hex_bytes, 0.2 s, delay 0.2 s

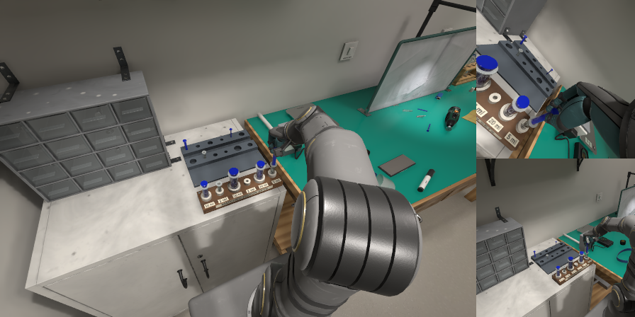R 114 471 487, 2 100 8, -40 -6 92, 4, tips 13 30 104, 20 45 106, 5 49 105. Base. Head -24 46. Camera 603, 0 72 70, 100 0 0

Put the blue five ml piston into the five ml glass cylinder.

804800805800800800FFF800800800800800800800800800800800800800800
